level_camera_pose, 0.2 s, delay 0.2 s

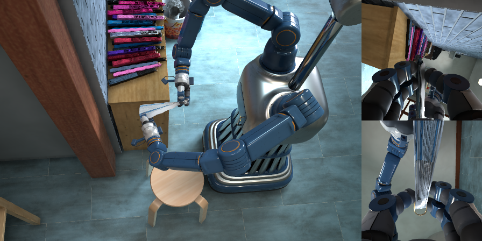R 66 1442 712, 2 20 -98, 19 96 20, 14, tips 0 -19 115, 15 18 118, -15 16 116. L -86 1465 634, -30 29 91, -32 -93 20, 8, tips 0 16 116, 15 -15 118, -15 -16 118. Camera 2392, 4 92 40, 100 -4 0
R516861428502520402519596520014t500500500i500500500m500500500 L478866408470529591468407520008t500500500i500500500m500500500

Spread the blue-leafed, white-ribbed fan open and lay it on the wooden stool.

R516861428502520402519596520000t500516490i500481488m500488493 L478866408470529591468407520000t500494496i500507497m500508496
